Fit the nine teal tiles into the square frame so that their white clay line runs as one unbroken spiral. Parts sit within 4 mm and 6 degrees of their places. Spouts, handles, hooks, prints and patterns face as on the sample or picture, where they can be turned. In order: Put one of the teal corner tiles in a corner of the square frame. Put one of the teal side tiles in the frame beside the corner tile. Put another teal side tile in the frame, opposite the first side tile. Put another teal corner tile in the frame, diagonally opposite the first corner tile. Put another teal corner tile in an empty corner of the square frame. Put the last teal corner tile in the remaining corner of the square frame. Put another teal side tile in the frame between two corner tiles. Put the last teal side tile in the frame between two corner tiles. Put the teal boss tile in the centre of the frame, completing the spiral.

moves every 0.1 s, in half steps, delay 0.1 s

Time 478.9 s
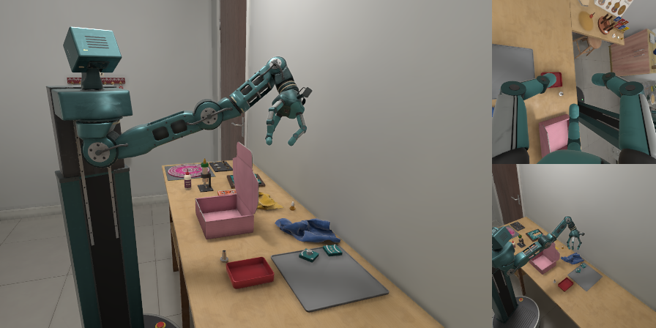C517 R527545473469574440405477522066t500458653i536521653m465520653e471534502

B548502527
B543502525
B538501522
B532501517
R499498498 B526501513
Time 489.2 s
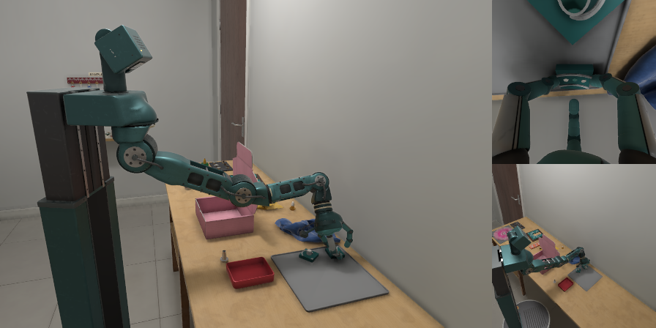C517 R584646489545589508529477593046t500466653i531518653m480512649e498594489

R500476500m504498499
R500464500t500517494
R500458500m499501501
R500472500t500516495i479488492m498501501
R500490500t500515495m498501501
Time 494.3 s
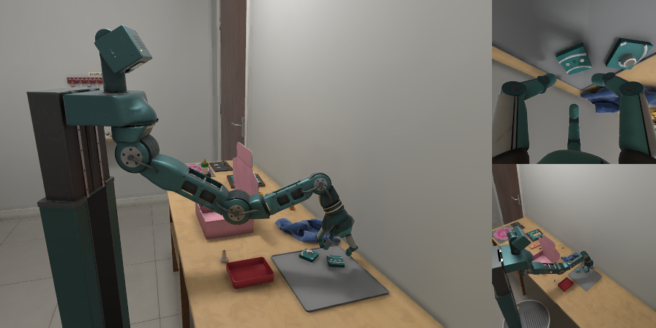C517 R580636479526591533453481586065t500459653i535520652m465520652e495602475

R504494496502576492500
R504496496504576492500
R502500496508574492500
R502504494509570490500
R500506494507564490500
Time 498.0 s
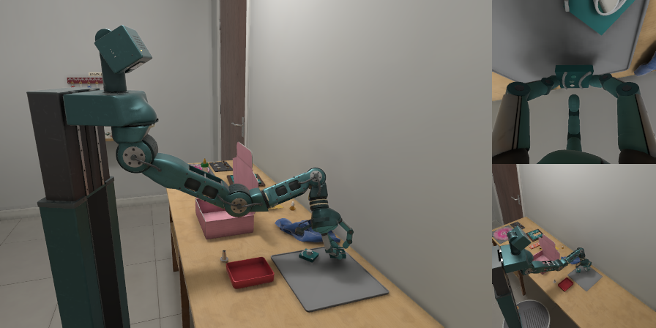C517 R581638476554584495550472582039t500466652i531518652m489507645e495601485

R504430500484470501500
R502398500480460501500
R500382496478456501500
R499372488478458503500
R499370480478464505500
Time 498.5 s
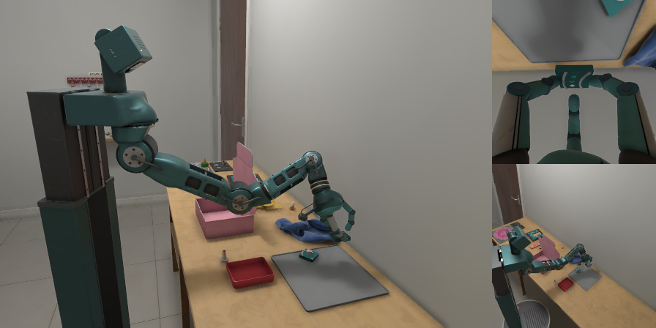C517 R582618475555584498527485595039t500466652i531518652m489507645e497598486

R498372472480470507500
R496374462482474507500
R495378450485480509500
R496382438489486511500
R494392422493492512500
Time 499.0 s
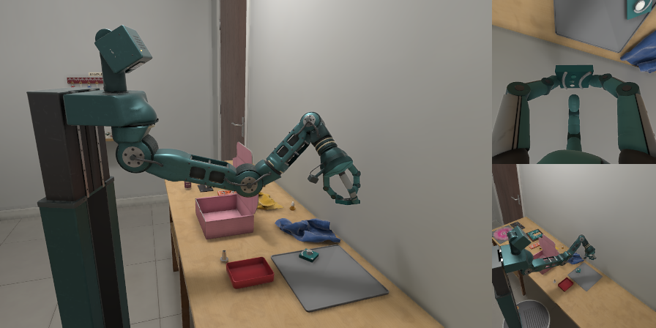C517 R581585467550587498501503600039t500466652i531518652m489507645e504580482

R491404409495498510500
R490428401497502510500
R490448399497502510500
R493470413495502510500
R494484434494500508500
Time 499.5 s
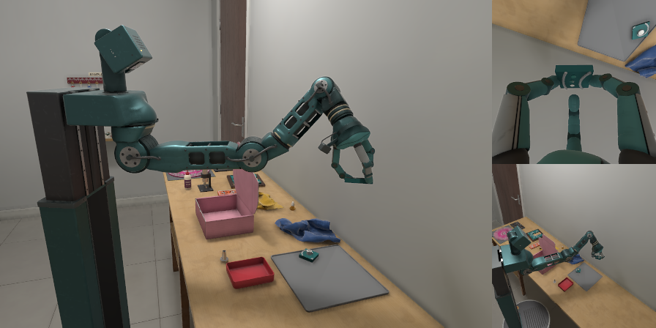C517 R579563443541591495497506600039t500466652i531518652m489507645e506556468

R496496464496500504500
R499498488
hold
hold
hold
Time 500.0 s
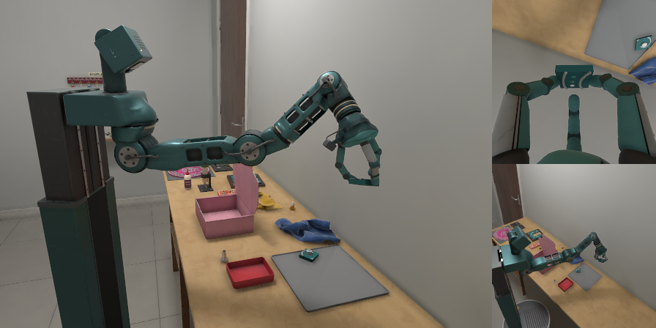C517 R578561434537592493497509600039t500466652i531518652m489507645e505551463

hold
B499500505
B497500515
B495500528
R500498504 B492500538
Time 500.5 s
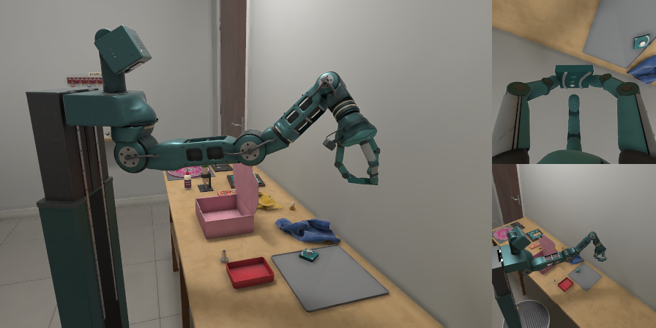C517 R578561438538592494495509599039t500466652i531518652m489507645e505551465

B490500548
R499498504 B489499557
B487499565
B486499570
R498500501 B485499574
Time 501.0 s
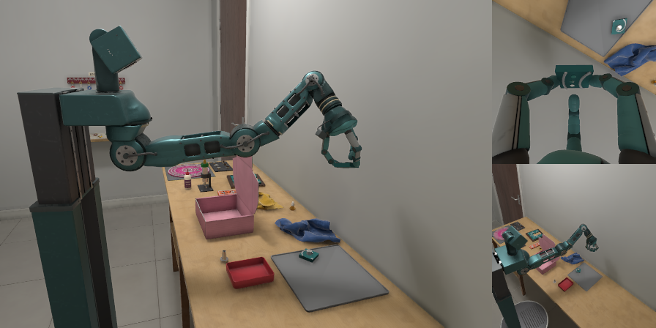C517 R577561475538592501475509596039t500466652i531518652m489507645e500551485

R497498501 B484499580
B483499582
B483499583
B484499581
B485499578
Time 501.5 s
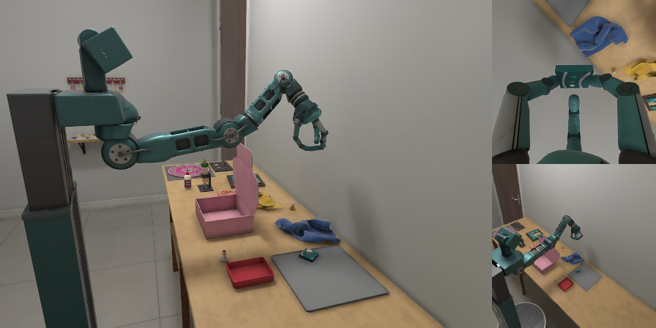C517 R561561526536592512448509585039t500466652i531518652m489507645e486551512

B485499574
B486499568
B488499561
R500500497 B490499553
B491499543
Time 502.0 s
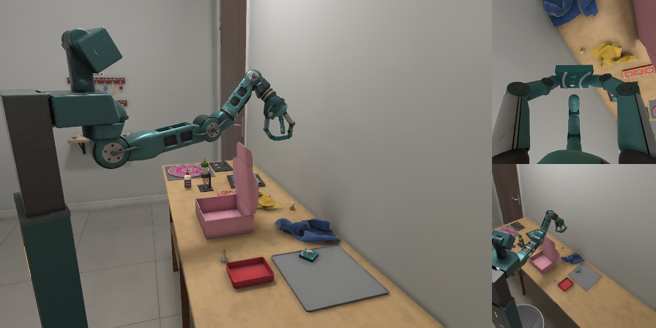C517 R537560564532592521429509569039t500466652i531518652m489507645e466551533

B493499533
R503500497 B495500523
B498500512
R503500498 B503500506
B514500510
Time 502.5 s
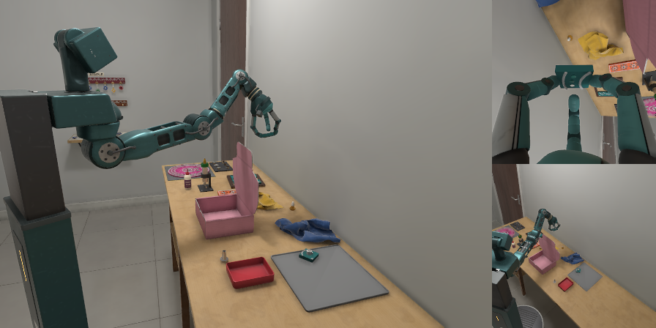C517 R526561576530592524422509562039t500466652i531518652m489507645e457551540

B528500522
B542501534
R504508512 B552502543
B559502548
R499502506498500501500 B563503550
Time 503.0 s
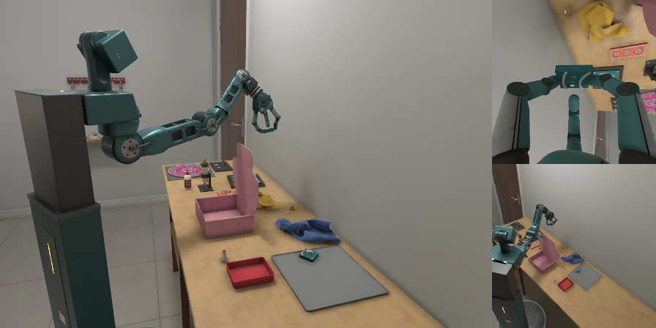C517 R527561605527592527416509554039t500466652i531518652m489507645e461551558

B563503550
B560503547
B553502541
B543501534
R498496494 B530501524
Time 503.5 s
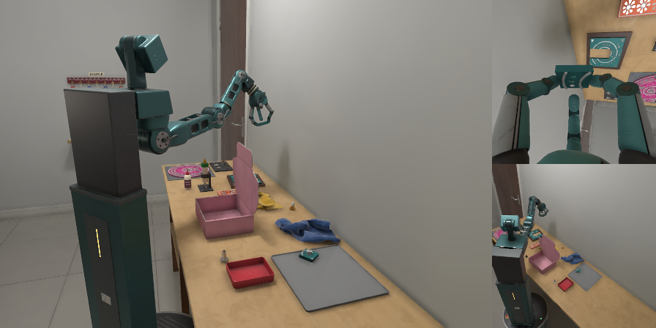C517 R522561653522593530408509539039t500466652i531518652m489507645e465550596

B517500514
R499492490
hold
R500496494
hold
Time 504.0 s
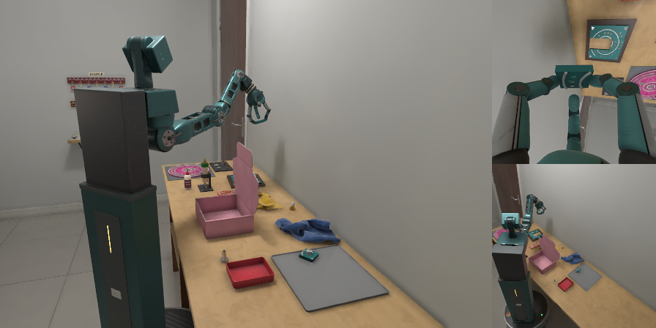C517 R519560661521593531407509535039t500466652i531518652m489507645e465550606

R501504504
hold
hold
hold
hold
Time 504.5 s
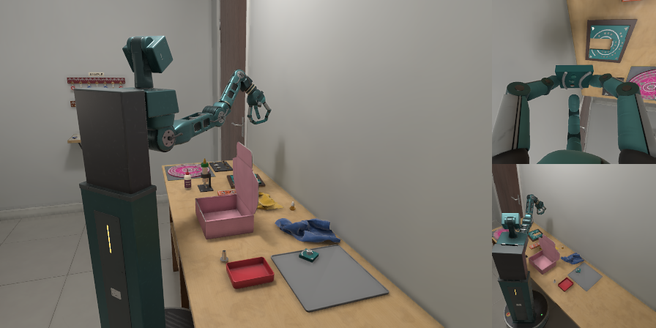C517 R520561661521593531407509536039t500466652i531518652m489507645e465550606

hold
R491524524502498499500
R482550545504496501500
R477584550501496504500i477488491
R484606544499496504500
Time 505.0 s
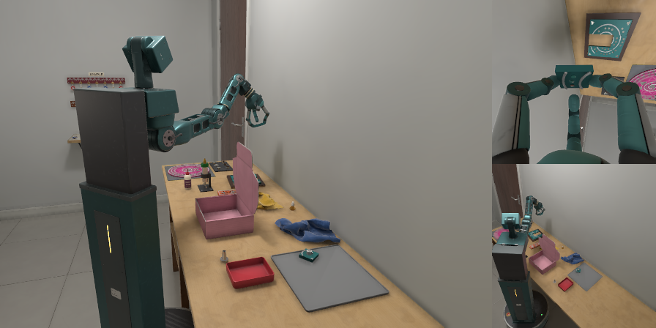C517 R517568667520592533406508534039t500466652i531518652m489507645e463553607

R488622534498498507500
R492624526499498509500
R494626519501498508500
R496628514503498508500
R498628511504498511500
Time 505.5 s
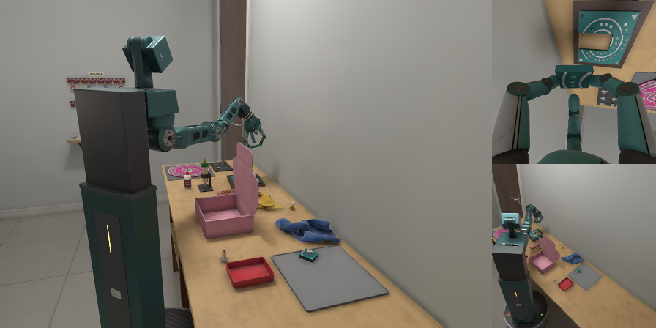C517 R514600675513594533405502532039t500466652i531518652m489507645e461568608

R499626509505496513500
R499620504507496514500
R501610502509498514500
R502588499510498511500
R502568499510500509500
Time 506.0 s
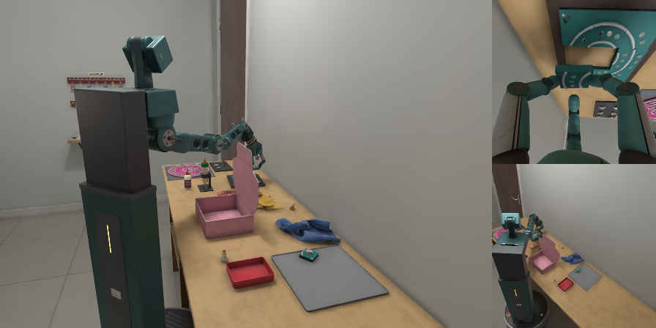C517 R514632677501592538405489529039t500466652i531518652m489507645e463582604

R500542500506500506500
R500520500
R500506500
hold
hold
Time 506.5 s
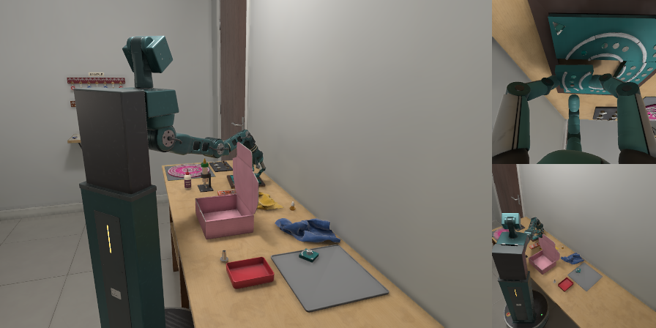C517 R514640677497591542405484528039t500466652i531518652m489507645e464586602

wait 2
R498508501497500499500
R498516501
R497514503
R499508504
R501506502510500503500
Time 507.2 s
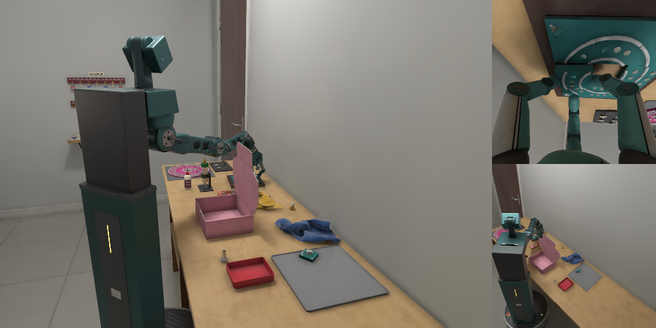C517 R513642677498591540405485528039t500466652i531518652m489507645e464585602

R502508495518500504500
R503510490520500504500
R504504494516500503500
R501502497
hold
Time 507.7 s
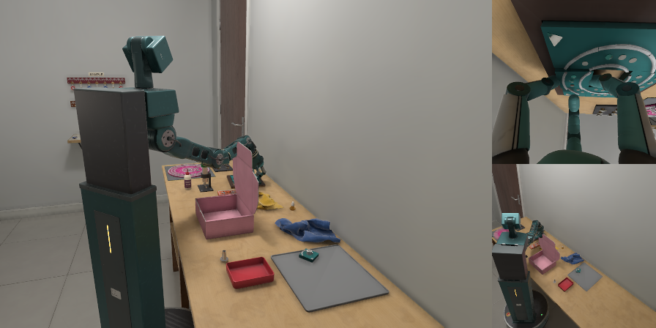C517 R514644676495585552406479526039t500466652i531518652m489507645e464597597

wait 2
Rt500508497i488494496
Rt500501500i499500500
Rt500499500i501500500m499501500
Rt500499500i501501500m498501500
Rt500498500i501501500m497502501
Rt500498500i502501500
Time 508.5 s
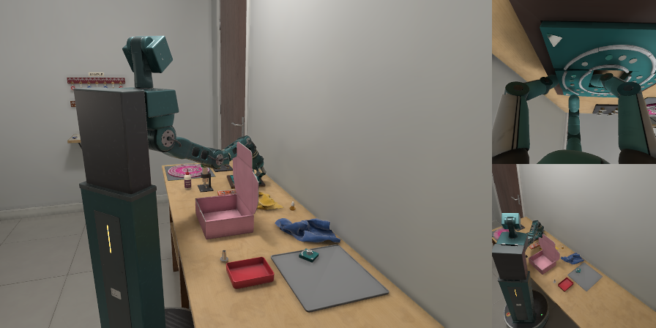C517 R514644676495585552406479526043t500463653i533519653m488507645e464597596

Rt500495500i504502500m488507504
Rt500496500m484509505
Rt500499500i501501500m484510505
Ri498499500m488507504
R503500501i498499500
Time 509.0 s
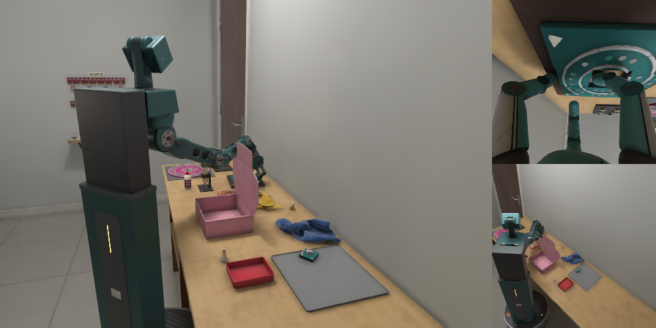C517 R514644676495585552406479526060t500459653i536521653m471516651e464597596

R506500500m496502501
R506494500
R503488501
R502470499501506497500
R504446494506514494500
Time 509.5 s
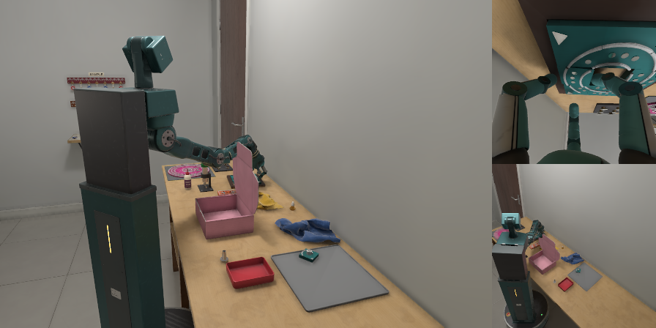C517 R515642676495585552406479526063t500460653i535520653m466519652e464596597

R507426485513530489500t500506500i495497500m505497500
R511416471522548484500t500512500i490494500m509495500
R511410458532560483500t500512500i489494500m510494500
R508408451541562484500t500513500i489494500m510494500
R509408446548562485500t500502499i497499499m502499499
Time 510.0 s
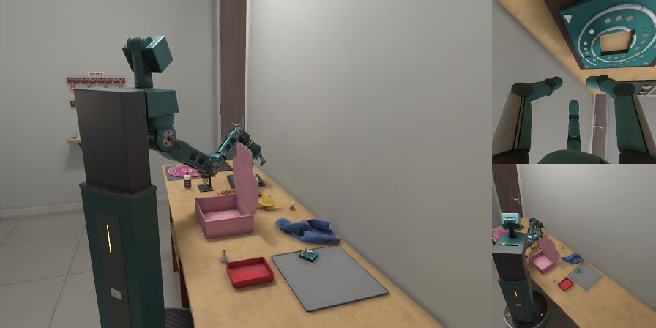C517 R518621670527572564420481556042t500471653i526515653m474515652e459605594

R511410445553558488500t500507497i491495496m508495497
R513410445556554489500t500503500i496498500m503498500
R514412444557552488500t500503501m502499501
R515414446559552488500t500501502m501499502
R513414447561550487500t500504499i494497498m506497498
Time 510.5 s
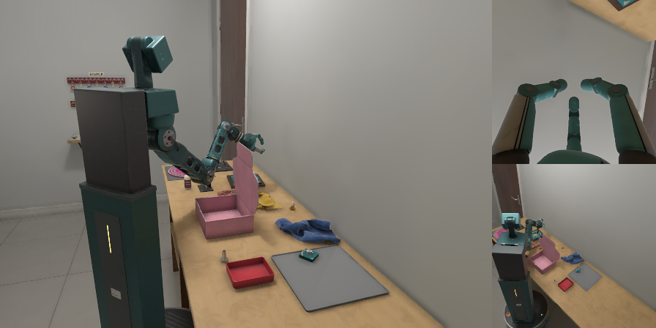C517 R523596655567533566451454574028t500478652i519511652m480512652e453615590

R513414445563548487500t500501500i499500500m501499500
R514416442563548487500
R513418440563546487500
R511418441562544485500
R513420440564544484500t500499500
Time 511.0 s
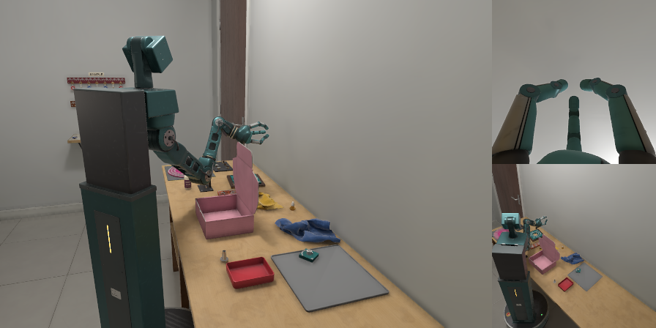C517 R527572639592493538472421554025t500479652i518510652m482511652e450615591

R514420442566544483500
R516424442567544485500
R515424440565544486500
R516424437565544486500
R518426437568544487500
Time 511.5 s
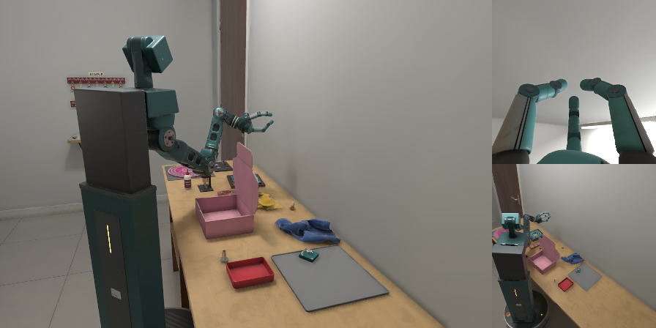C517 R530551622595471487473404511026t500479652i518510652m481511652e453606597

R519430434568544487500
R519432432565544486500
R522436429565544486500
R523438426567544485500
R526440421566544483500
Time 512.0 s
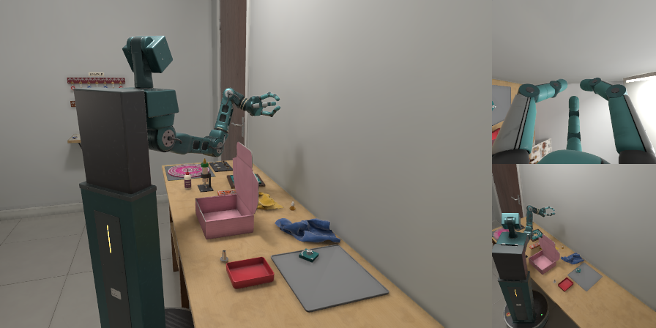C517 R535533602576485436456416469026t500478652i518510652m481511652e463585603

R529444418564544482500
R529450412563544480500
R530458409562542478500
R532466402562544478500
R535476395560544479500
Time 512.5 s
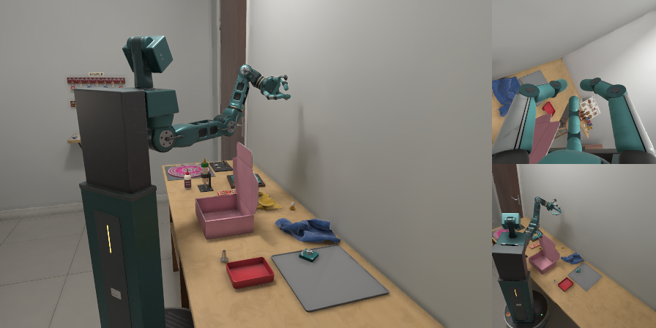C517 R542521579544520413427451452026t500478652i518510652m481511652e478559597

R536490386554544479500
R538506379548542481500
R539520376542540486500
R539532376537538489500
R538544379533534493500
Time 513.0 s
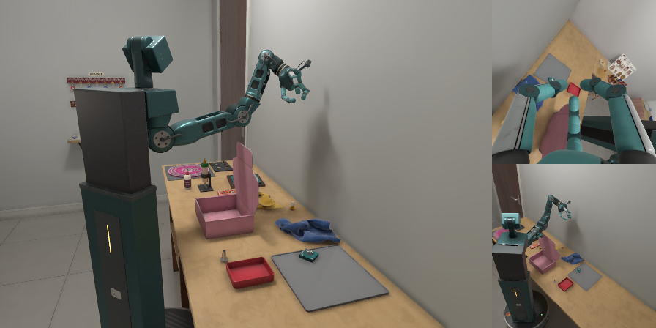C517 R551523548516554417406483471026t500478652i518510652m481511652e493545576

R537552381533530497500
R536562386535524503500
R533570389537518508500
R532580396539508514500
R528588403542496517500
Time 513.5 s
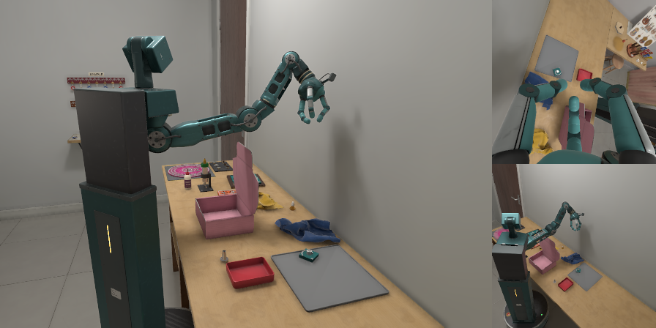C517 R560540518496578437402486489026t500478652i518510652m481511652e504544549

R520596412545486520500
R511600422548476522500
R504608433545468520500
R499614443542460517500
R496622453539456514500
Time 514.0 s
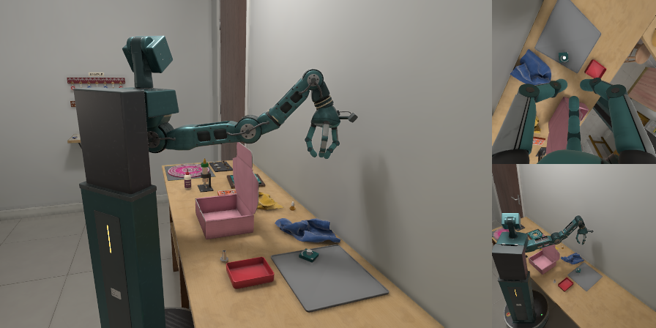C517 R564567498487595470410476464026t500478652i518510652m481511652e505548520

R494626460533454510500
R492628465527454503500
R489630470521454499500
R489632474518454496500
R486630477515454495500
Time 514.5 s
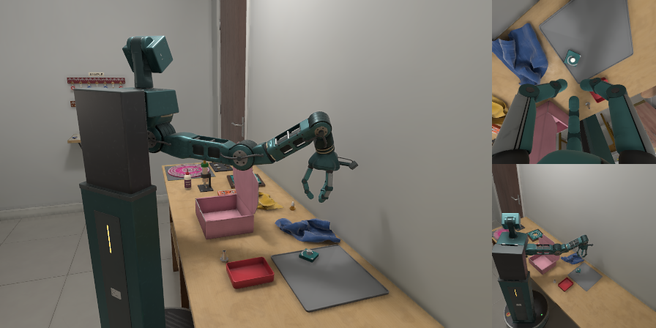C517 R562601488490599490435485425026t500478652i518510652m481511652e501567503

R483624481513456494500
R482614485510462492500
R487584492508472493500
R492540496
hold
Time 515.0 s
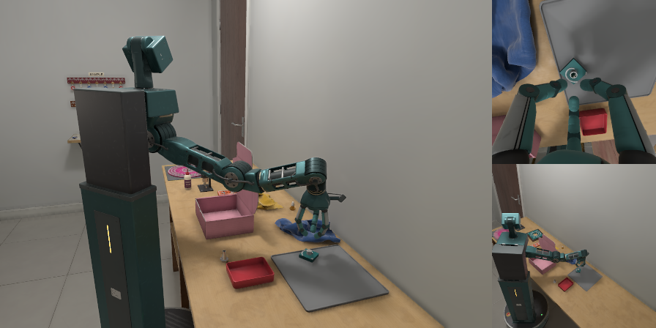C517 R558629484497600497462497407026t500478652i518510652m481511652e495584498

R498498501500500500500
hold
R498512501501496497500
R494534500503490497500
R491540499505488496500
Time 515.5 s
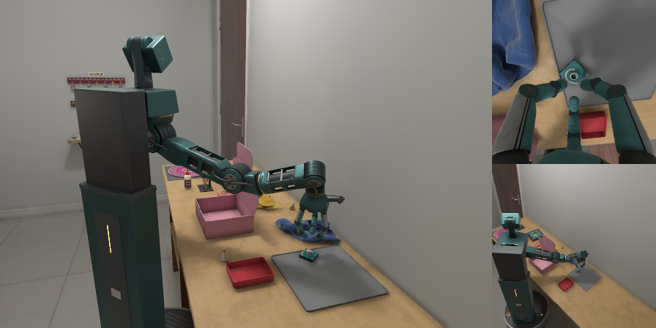C517 R558631485499600498465498406026t500478652i518510652m481511652e494586497

R496526499
R499512498
R500504500
hold
hold
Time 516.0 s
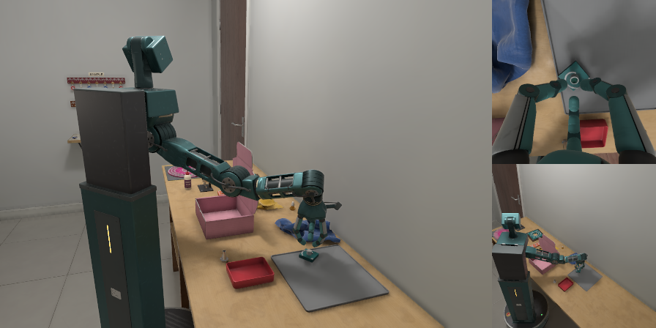C517 R557636484500600500469500405026t500478652i518510652m481511652e493588497

R502514499
R501528497500498500500
R501532497
R502530499
R500522500
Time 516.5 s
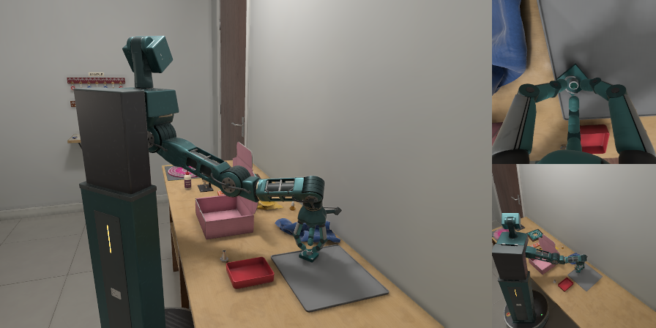C517 R557642484500600500470500405026t500478652i518510652m481511652e493588497

R500514500
hold
hold
hold
Rt500505500i496498500m504498500
hold
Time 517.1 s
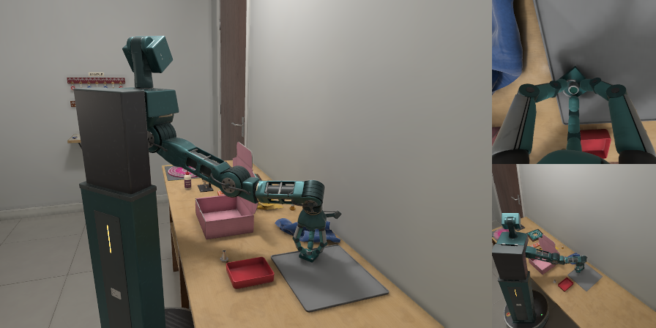C517 R557644484500600500470500405026t500479652i518510652m481511652e493589497

Rt500505500i496498500
Rt500505500i496497500m504498500
Rt500505500i496498500m504498500
Rt500505500i496497500m504498500
Rt500503498i495497497m504498498
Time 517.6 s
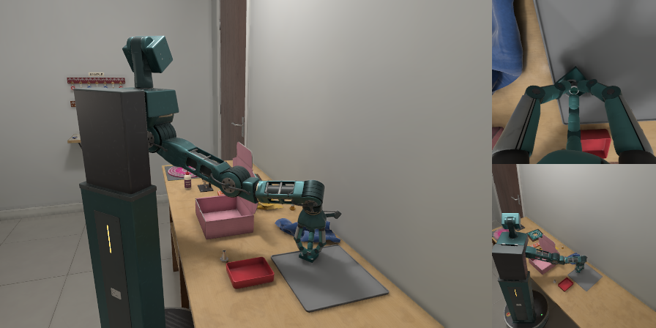C517 R557644484500600500470500405014t500485653i513508653m486508653e493589497

Rt500509495i488493492m512493493
Rt500515491i481489487m519489487
Rt500516491i480489487m519489487
R500494500t500513493i483490490m517490490
R500482500t500508496i489494494m511494494
